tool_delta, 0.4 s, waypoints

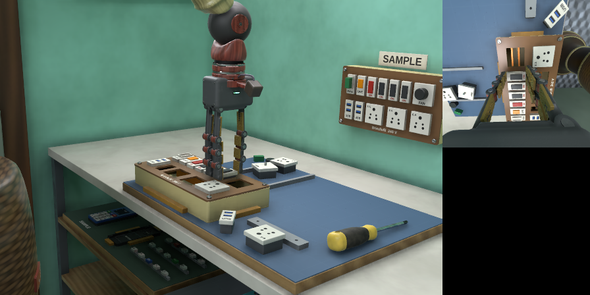R 16 290 985, 0 100 0, -80 0 -60, 47. Camera 380, 1 25 97, 100 -2 0

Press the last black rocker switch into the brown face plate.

R500500518500500500491
